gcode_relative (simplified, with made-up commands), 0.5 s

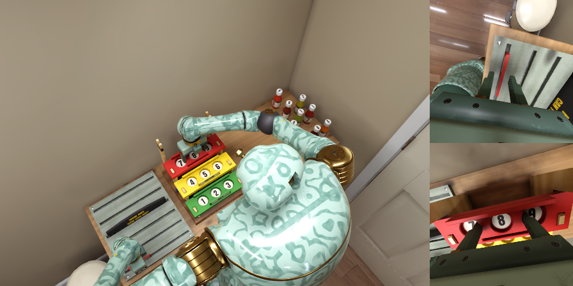R 483 11 923, 0 0 -100, 0 -100 0, 84. L 265 410 806, 0 0 -100, 100 0 0, 32. Base. Camera -114 298 2168, 41 -27 -87, -56 -83 -1

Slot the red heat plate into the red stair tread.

T1 G91 G1 X-0.2 Y0.6 Z0.0 A-0.4 B0.0 C0.4 S103.8
T2 G91 G1 X-0.7 Y-0.6 Z-9.2 A-0.1 B0.1 C0.4 S0.0
